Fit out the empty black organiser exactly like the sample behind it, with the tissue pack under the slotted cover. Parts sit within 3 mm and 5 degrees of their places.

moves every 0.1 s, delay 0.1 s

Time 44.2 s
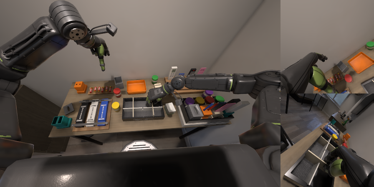C556 R521639323494600503400494493000t515540624i524554625m507553626r490543556l478542551e609562295 L458576348500600499505499400096t515512623i523394624m506394625r490460567l479461559e394553292 E497556

R500507499
hold
R499499499
hold
Rt501515495i498494498m499492496
Rt500505498i499498499m499497498
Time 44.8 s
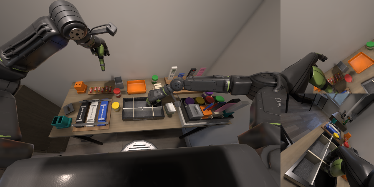C556 R521642323494600503400494493000t515539624i524554625m507553626r490543556l478542551e609564295 L458576348500600499505499400096t515512623i523394624m506394625r490460567l479461559e394553293 E497556

Rt500499500i500501500m500501500
R500498499t500497500i501503500m500503500
R500497499t500496500i501505500m500505500
R500488499t500494500i500507500m500509500r500498504l500499504
R501479500500501500500t500496500i500505500m500506500r500499503l500499503
R508477504500505500500t500498500r500498507l501498506
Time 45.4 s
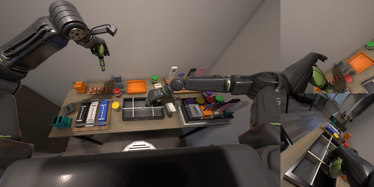C556 R521640323494600503400494493009t515534624i524559625m507558625r490542556l478541551e609563295 L458576348500600499505499400096t515512623i523394624m506394625r490460567l479461559e394553292 E497556

R518480508500509499500r500499504l500500503
R527488512500514500500m499500500l500500503
R533495517499517500500i499500500r500500502l500500502e518491481
R536498519499519500500
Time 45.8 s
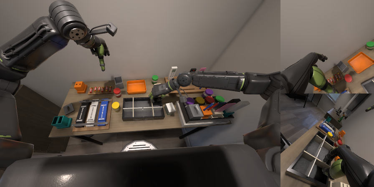C556 R529632327494600504400494507014t515532624i524561625m507562626r490540562l478540557e615558289 L458576348500600499505499400096t515512623i523394624m506394625r490460567l479461559e394553292 E497556

R536497519499519499500r500500502
R536498518499519499500r500500502l501500501
R535497519500519500500
R536497519500519500500
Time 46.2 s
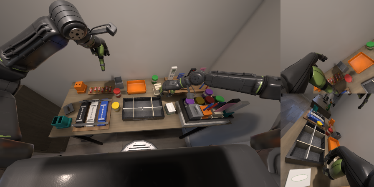C556 R545632336496600504407495535014t515532624i523561625m506562626r490540565l478540558e622556281 L458576348500600499505499400096t515512623i523394624m506394625r490460567l479461559e393553292 E497556

R535497519499519499500r500500501l500499501
R535497519499519499500e505493492
R535498518500518499500
R536497519500519499500
